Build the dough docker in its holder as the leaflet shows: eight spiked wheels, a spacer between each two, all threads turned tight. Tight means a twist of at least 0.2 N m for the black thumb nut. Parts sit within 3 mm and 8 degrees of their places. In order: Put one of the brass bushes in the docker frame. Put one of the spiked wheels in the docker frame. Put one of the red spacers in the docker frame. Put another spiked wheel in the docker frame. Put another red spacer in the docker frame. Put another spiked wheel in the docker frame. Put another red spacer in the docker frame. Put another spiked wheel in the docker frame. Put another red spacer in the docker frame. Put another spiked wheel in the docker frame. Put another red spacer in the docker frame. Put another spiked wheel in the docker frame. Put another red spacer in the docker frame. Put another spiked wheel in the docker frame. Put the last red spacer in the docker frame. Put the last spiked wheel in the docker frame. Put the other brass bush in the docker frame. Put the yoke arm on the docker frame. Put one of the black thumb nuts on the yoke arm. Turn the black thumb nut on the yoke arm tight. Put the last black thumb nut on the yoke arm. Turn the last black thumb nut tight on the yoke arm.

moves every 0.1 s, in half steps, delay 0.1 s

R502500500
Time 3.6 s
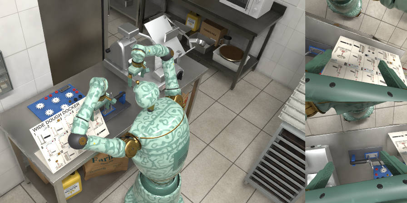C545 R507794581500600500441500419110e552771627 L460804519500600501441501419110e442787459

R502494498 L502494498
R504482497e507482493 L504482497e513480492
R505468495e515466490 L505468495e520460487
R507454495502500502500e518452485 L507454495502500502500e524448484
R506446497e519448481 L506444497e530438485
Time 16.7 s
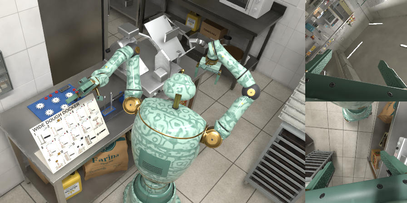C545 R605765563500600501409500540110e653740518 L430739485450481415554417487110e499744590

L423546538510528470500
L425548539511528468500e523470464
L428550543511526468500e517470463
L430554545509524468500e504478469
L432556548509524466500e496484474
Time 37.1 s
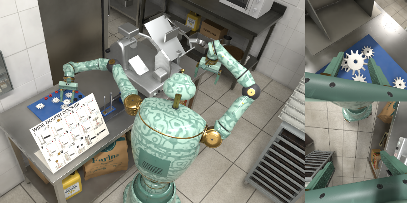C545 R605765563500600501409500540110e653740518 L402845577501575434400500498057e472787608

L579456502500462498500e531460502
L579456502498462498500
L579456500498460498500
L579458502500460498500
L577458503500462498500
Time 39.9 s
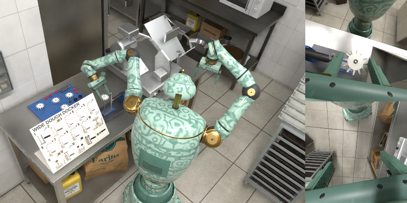C545 R605765563500600501409499540110e653740518 L461835581553574459438500421057e498768609

L500568498
L500582500
L498586500
L498584498
L500578498
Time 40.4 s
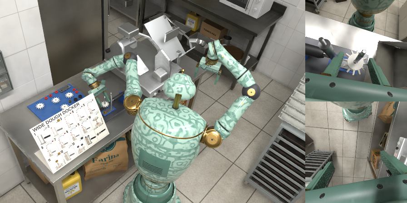C545 R605765563500600501409499540110e653740518 L461856581554574459438501421057e494781614

L500560498
L500540498
L500520498
L500508498500500502510
L500500500500500500506
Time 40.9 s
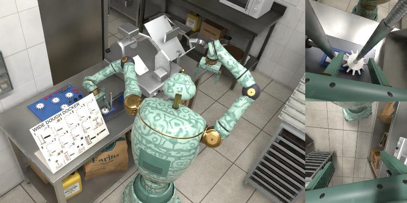C545 R605765563500600501409499540110e653740518 L461866581553574459439501421057e492787615

L500498500
hold
hold
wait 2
L493494505e493490497
L483486511
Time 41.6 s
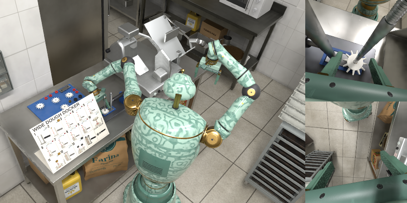C545 R605765563500600501409500540110e653740518 L461866581553574459439501421063e491787615

L471476520
L458472532500498500468
L446482544500492500500
L435496552500486500500
L427508555500482500500
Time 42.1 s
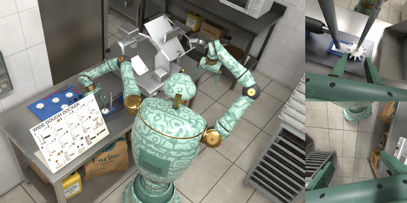C545 R606765563500600501409499540110e654740518 L450861589555574461441500419031e480784611

L427514555500482500500
L433516552500482502500
L442514547500484502500
L458510532502488500500
L475508520502492500500
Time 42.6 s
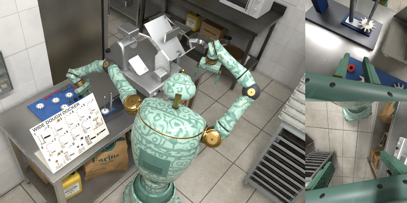C545 R605765563500600501409499540110e654740518 L433864602560574469454499411031e461790602

L489504510
L497500505
hold
hold
L504506497
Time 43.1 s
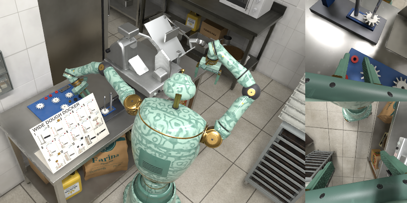C545 R605765563500600501409499540110e653740518 L430865604560574471456500410031e459791601

L507516495
L513528492
L515534490
L509530493
L504522497
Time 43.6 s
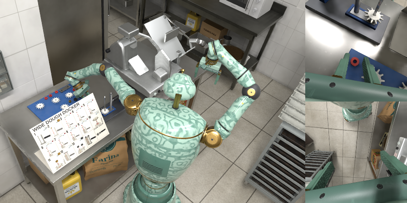C545 R605765563500600501409500540110e653740518 L433872603560574471456500410031e460794603

L502512500
L502506500
L500502500
L500502500500500502486
hold
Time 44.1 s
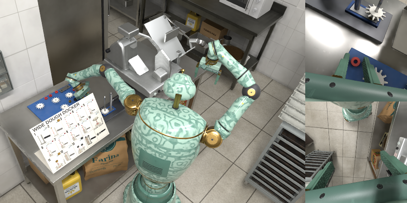C545 R606765563500600501409499540110e653740518 L433873603560574471456500410021e460795603

hold
hold
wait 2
L500490498500500500500e500488498
L499476496e504476497
L505448495
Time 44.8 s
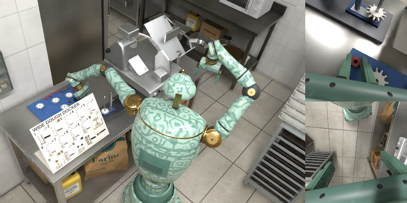C545 R605765563500600501409500540110e653740518 L433871603560575471456500410021e461793603

L511426490
L518410485500506500500
L525404478498512498500
L531400475498514498500
L532400473498512498500e548432497
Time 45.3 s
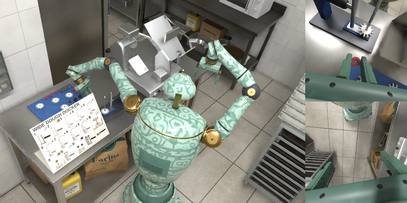C545 R605765563500600501409500540110e654740518 L437852599558575468451500413021e471778605

L534400471500512498500
L537406466500514498500
L546422459498514498500
L558442453498510498500
L565470448498508498500
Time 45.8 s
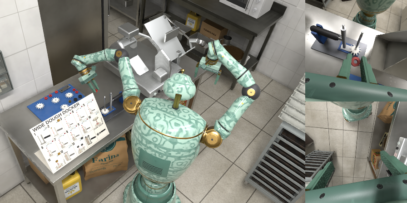C545 R605765563500600501409500540110e653740518 L448829591554575462442500418021e488764605

L563492448498506498500e568494508
L546506459498504498500
L528506474
L512504488
hold
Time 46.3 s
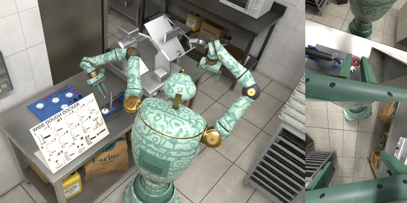C545 R605765563500600501409500540110e653740518 L460828581553574459439500421021e499763607

L502500498
hold
L500500498
L500508498
L502516498
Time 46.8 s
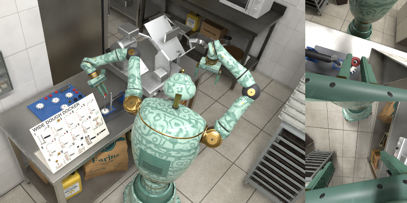C545 R605765563500600501409500540110e653740518 L460828581553574459439500421021e499764607

L502522498
L500524500
L500526500
L500532498
L500548498
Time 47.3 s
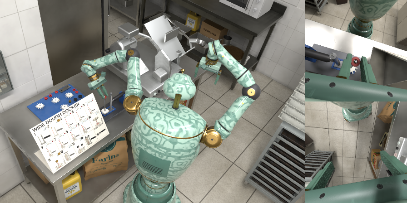C545 R605765563500600501409499540110e653740518 L461835581553574459439500421021e498768609

L500564500
L500576500
L500582498
L500582498e482544515
L500576498
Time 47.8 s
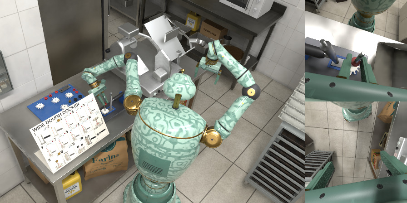C545 R605765563500600501409499540110e653740518 L461855581554574459439500420021e494780613

L500556500
L500536500
L500518500
L500508498500500500508
hold
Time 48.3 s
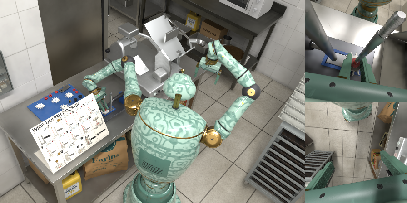C545 R605765563500600501409499540110e653740518 L461864581553574459439500420022e492786615

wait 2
L500498500
L498498500
L491492507
L480484515
L460474528
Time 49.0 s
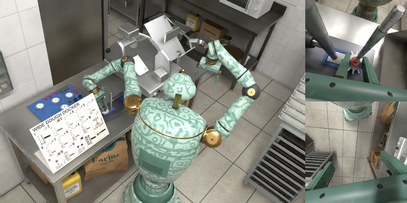C545 R606765563500600501409500540110e653740518 L459863583553574459439500421028e491785614

L443468537500500500539
L423480540500494500500
L410498535500486500500
L399514529502482500500
L395522526502482502500
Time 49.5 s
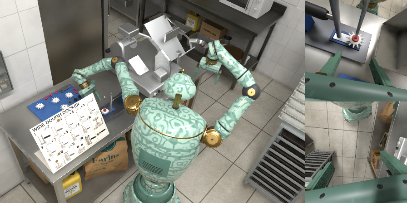C545 R605765563500600501409499540110e653740518 L436860592557574464447500415067e471785608

L401526525500482502500
L410524523500482500500
L434518516502486500500
L457512508502492502500
L481506505502496502500
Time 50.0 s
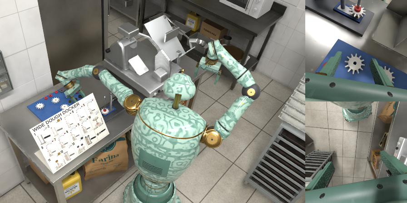C545 R605765563500600501409499540110e653740518 L418865596560574471457500410067e449795593

hold
hold
hold
L504506497
L507514495
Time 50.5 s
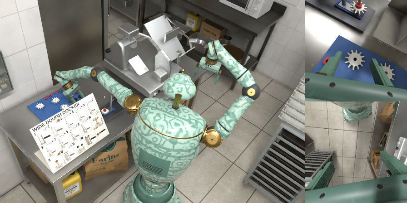C545 R605765563500600501409500540110e653740518 L418865596560574472457500410067e448796592

L513524492
L515532492
L511530492
L503522495e496510499
L500512498e497504496
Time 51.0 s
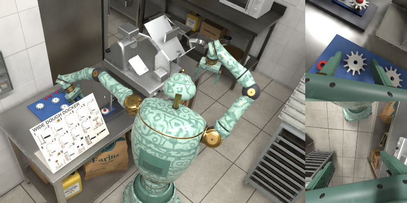C545 R605765563500600501409499540110e653740518 L420873594561574472457500410067e449798594

L500506502e497500496
hold
hold
hold
L500498498500500500486
hold
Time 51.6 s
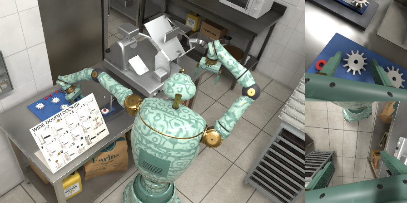C545 R605765563500600501409500540110e653740518 L420873595560574471457500410059e449798593

hold
L500500500
hold
hold
L500486498
L502470498
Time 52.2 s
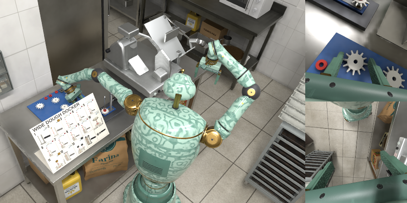C545 R605765563500600501409500540110e653740518 L420871595560574472457500410057e449798593

L510446497500502500500
L519424493500504500500
L535408489500508500500
L546404483500510498500
L552404480498512498500e570428524
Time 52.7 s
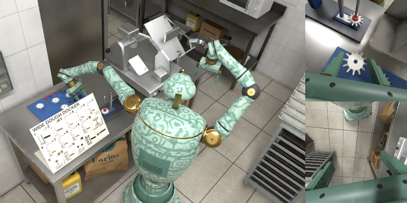C545 R605765563500600501409500540110e653740518 L427853593558575470453501412057e461784601

L553404478498512498500
L555404478498514498500
L559408477498514498500
L571422473498514498500
L582442470498512498500
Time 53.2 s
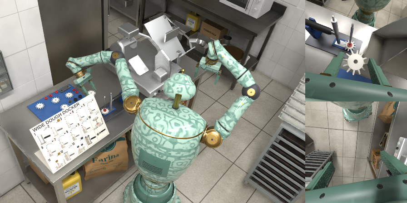C545 R605765563500600501409500540110e653740518 L442830587554575463443500418057e481768605

L588470467498508498500e593478511
L582494470498506498500
L561506477
L538508486
L517504493500502498500
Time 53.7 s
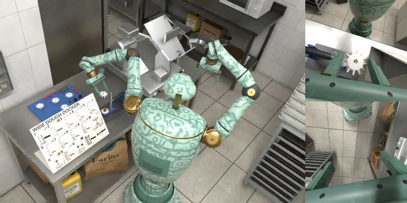C545 R606765563500600501409500540110e653740518 L460828581553575460439500421057e500766608

hold
L502500498
hold
L500502498
L500508498
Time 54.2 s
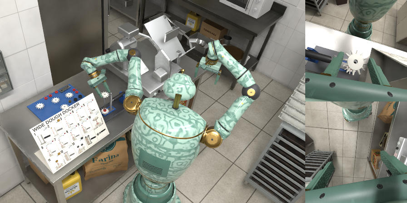C545 R605765563500600501409500540110e653740518 L461828581553574459439500421057e501766608

L500514498
L500520498
L500524498
L500526498
L500530500
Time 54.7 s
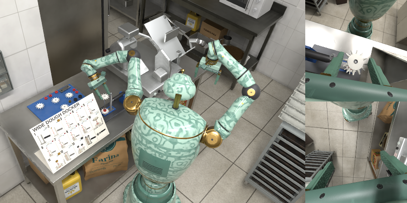C545 R605765563500600501409499540110e653740518 L461834581553574459439500421057e500770610

L500542500
L500558498
L498572498
L498580500
L500578500
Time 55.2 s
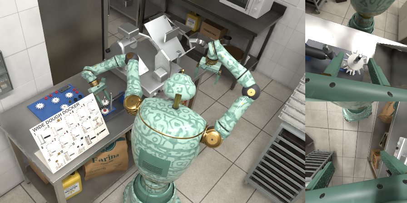C545 R605765563500600501409499540110e653740518 L461852581553574459439500421057e497780614

L500572500
L500554498500500502500
L500534500
L500518500
L500508498500500500510
